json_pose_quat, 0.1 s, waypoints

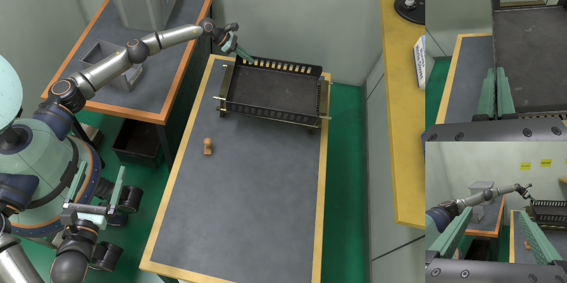R 360 -63 1216, -14 99 -7, 98 14 -11, 80. L 627 648 956, 83 -1 -56, 1 -100 4, 3. Camera 693 -329 1886, -12 51 -85, 97 23 0
{"right": {"position": [0.360, -0.063, 1.216], "rotation": [0.539, -0.507, -0.527, -0.418], "gripper": 0.080}, "left": {"position": [0.627, 0.648, 0.956], "rotation": [0.013, 0.883, 0.014, 0.469], "gripper": 0.003}}

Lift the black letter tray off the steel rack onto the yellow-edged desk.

{"right": {"position": [0.363, -0.058, 1.212]}, "left": {"position": [0.625, 0.643, 0.956], "rotation": [0.009, 0.884, 0.010, 0.468], "gripper": 0.000}}
